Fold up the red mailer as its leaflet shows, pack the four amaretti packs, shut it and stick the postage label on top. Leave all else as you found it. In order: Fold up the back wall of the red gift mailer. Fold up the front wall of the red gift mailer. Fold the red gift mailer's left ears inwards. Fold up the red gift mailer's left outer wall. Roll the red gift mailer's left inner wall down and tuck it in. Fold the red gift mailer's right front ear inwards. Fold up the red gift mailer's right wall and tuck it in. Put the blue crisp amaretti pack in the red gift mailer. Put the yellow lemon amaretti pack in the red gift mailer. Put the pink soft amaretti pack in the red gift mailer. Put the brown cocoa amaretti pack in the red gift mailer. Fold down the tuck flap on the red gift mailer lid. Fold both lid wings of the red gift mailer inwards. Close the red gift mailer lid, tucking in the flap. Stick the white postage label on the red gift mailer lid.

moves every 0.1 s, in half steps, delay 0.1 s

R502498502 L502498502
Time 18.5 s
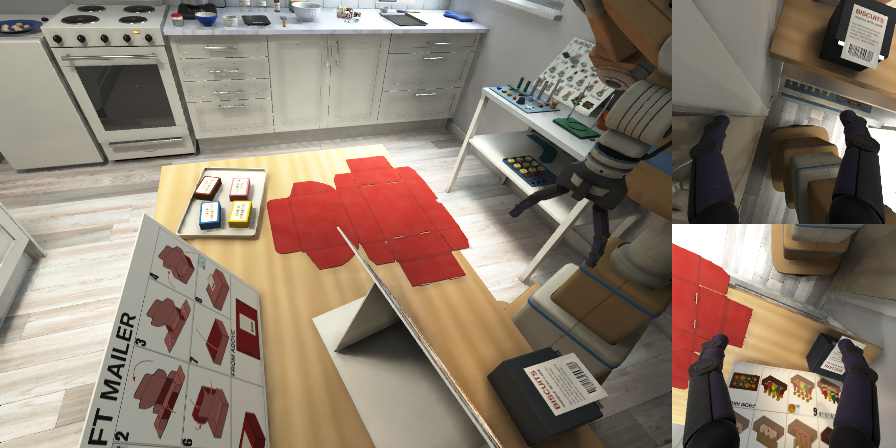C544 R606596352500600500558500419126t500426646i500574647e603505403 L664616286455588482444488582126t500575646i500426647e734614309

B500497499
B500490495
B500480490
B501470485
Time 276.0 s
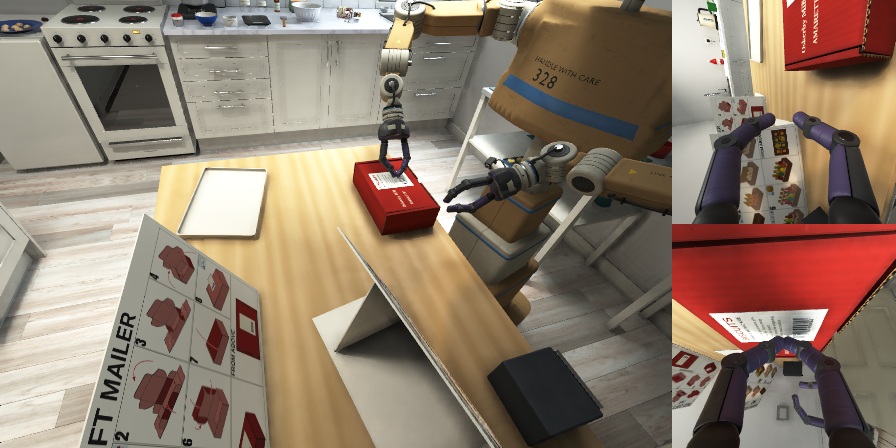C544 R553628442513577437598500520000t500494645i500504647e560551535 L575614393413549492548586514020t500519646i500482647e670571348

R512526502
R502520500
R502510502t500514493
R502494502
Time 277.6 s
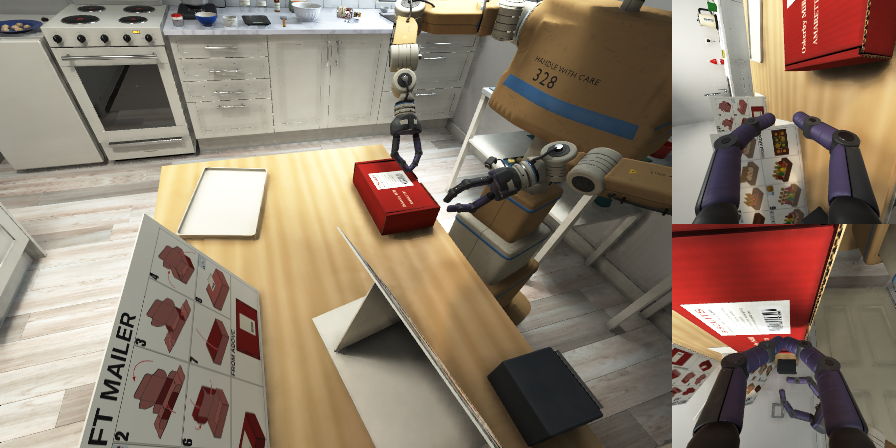C544 R560625445513576437598500520000t500494645i500504646e561550540 L575614393413549492548587514020t500519646i500482647e670571348

hold
R490466518t500514493i500478488e502474516 L502470500t500506500i500494500
R480438539t500504496i500490493 L502444502t500516500i500483500
R472438559t500485500i500513499 L504456499t500515500
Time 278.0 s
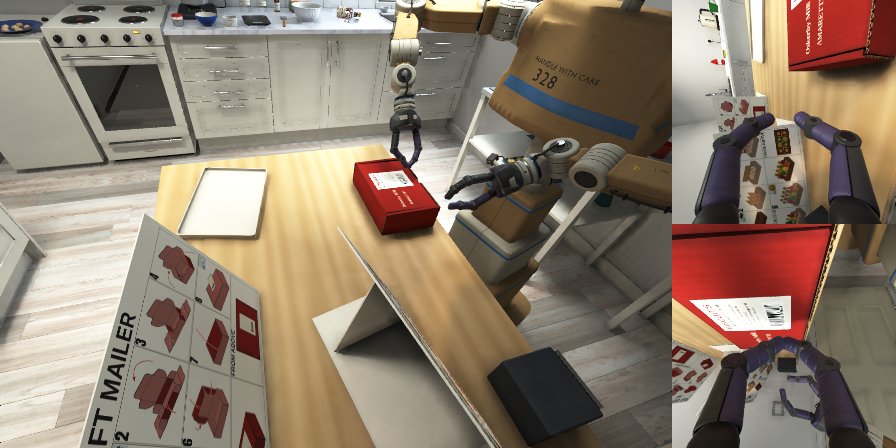C544 R559620447513576437598500520000t500494645i500504646e561548542 L575610393413549492548587514026t500522646i500479647e670570347

R470454569t500477501i500527501
R469462575t500474502i500530502
R467468578 Li500499500
R467470578
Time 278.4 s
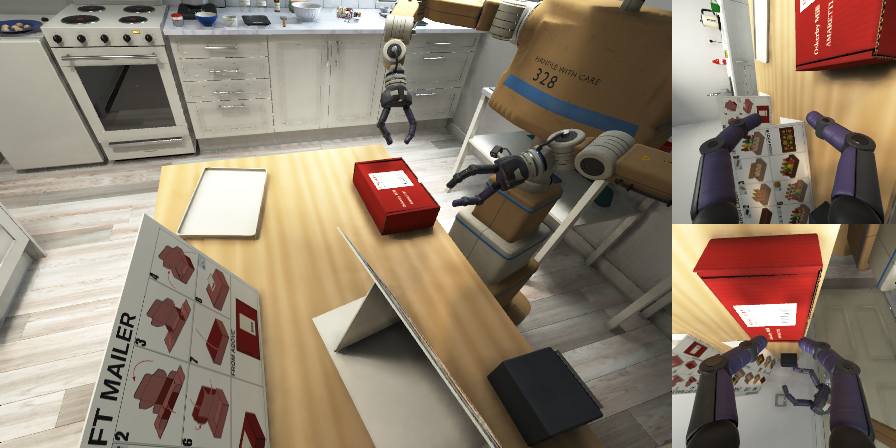C544 R552611462513576437598500520043t500469646i500529647e565542555 L576607393413549492548587514053t500535646i500466647e670569347

R467470578t500498500i500503500 L502496500
R467472580
R468474573
R482482545
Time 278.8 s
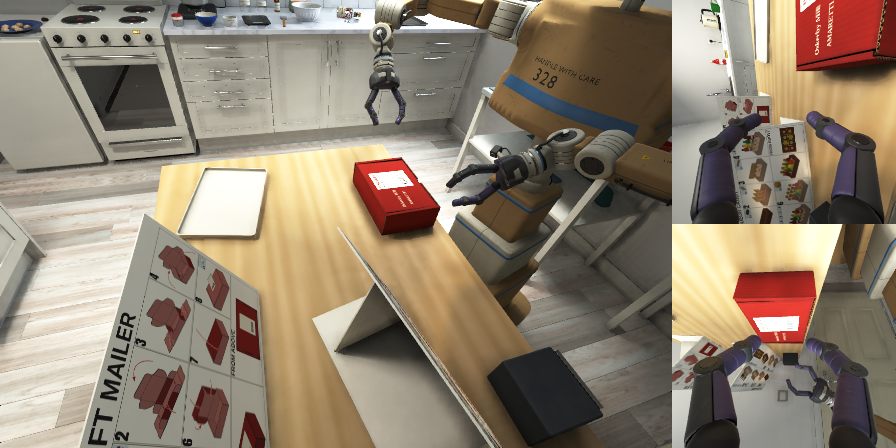C544 R544605479513576436598500520053t500465646i500534647e571541565 L575606393413549492548587514053t500535646i500466647e669569347

hold
hold
L504498499
hold
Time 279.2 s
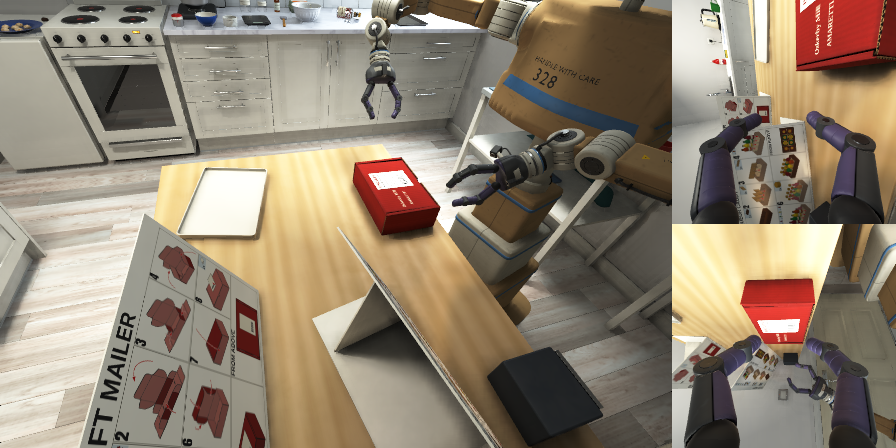C544 R542604483513576437598500520053t500465646i500534647e572540567 L575606393413549492548587514053t500535646i500466647e669569347

hold
hold
hold
hold
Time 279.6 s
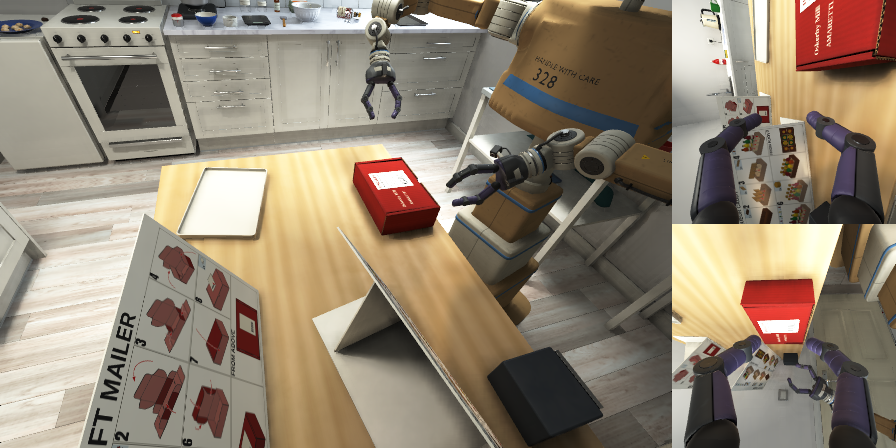C544 R542604483513576437598500520053t500465646i500534647e572540567 L575607393413549492548587514053t500535646i500466647e669569347

hold
hold
hold
hold
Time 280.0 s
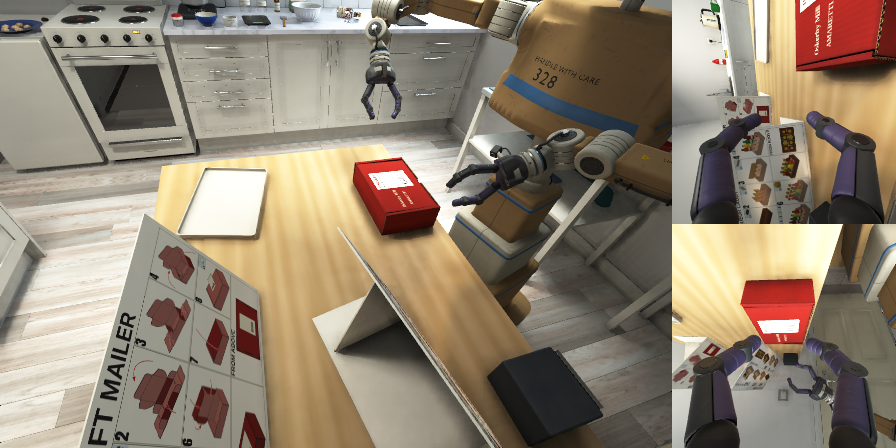C544 R542604483513576437598500520053t500465646i500534647e572540567 L575607393413549492548587514053t500535646i500466647e669569347

done
